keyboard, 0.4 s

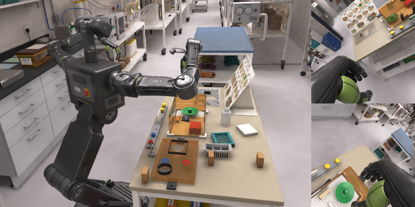R 138 552 1479, 0 100 -1, -15 1 99, 63, tips 15 8 125, 21 86 126, 4 86 126, -13 86 122, -28 88 109. L -320 554 1890, 0 100 0, -100 0 3, 31, tips 15 -24 125, 21 -70 126, 4 -70 125, -12 -70 122, -28 -73 109. Base. Camera 1665, -2 44 90, 100 5 0

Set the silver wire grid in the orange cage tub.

R> a1 r1 s8 x1 L> a1 r4 s8 x1 B 18 9 3.5
